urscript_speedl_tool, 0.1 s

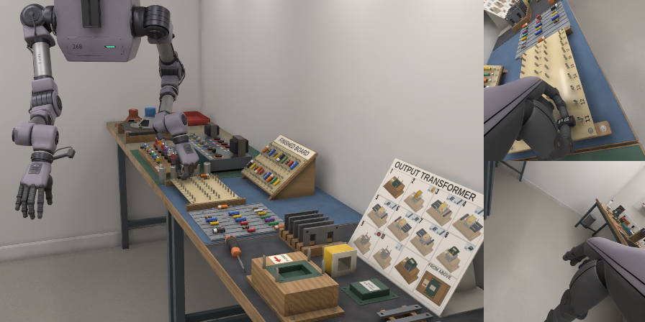R -594 615 1671, -1 100 0, -3 0 -100, 96, tips 15 -12 123, 26 105 124, 5 106 125, -16 106 122, -40 102 103. L -229 682 2204, -15 97 18, -60 -24 76, 4, tips 15 -31 109, 22 -56 110, 5 -45 62, -12 -43 56, -28 -41 51. Base. Camera 1516, 0 27 96, 100 -1 0

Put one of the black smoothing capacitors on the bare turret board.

speedl(in_tool([0.000, 0.000, 0.000, 0.00, 0.00, 0.00]), a=5) # right
rq_move(0) # right
set_thumb([0.000, 0.000, 0.000]) # right
set_index([0.000, 0.000, 0.000]) # right
set_middle([0.000, 0.000, 0.000]) # right
set_ring([0.000, 0.000, 0.000]) # right
set_little([0.000, 0.000, 0.000]) # right
speedl(in_tool([-0.003, -0.006, 0.013, 0.00, 0.00, 0.00]), a=5) # left
rq_move(255) # left
set_thumb([0.000, 0.000, 0.000]) # left
set_index([0.000, 0.000, 0.000]) # left
set_middle([0.000, 0.000, 0.000]) # left
set_ring([0.000, 0.000, 0.000]) # left
set_little([0.000, 0.000, 0.000]) # left
set_base([0.000, 0.000, 0.00])
